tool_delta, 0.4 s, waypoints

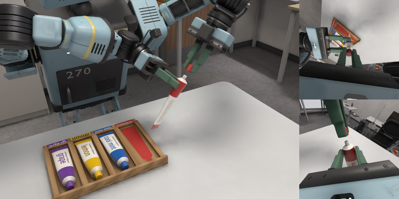R 60 372 697, 72 38 -59, -39 -48 -78, 36. L 99 325 707, -53 81 -24, 69 25 -68, 17. Base. Camera 553, -2 51 86, 100 5 0

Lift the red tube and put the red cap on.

R500500500500500500494 L501499510500500500492 B500500500
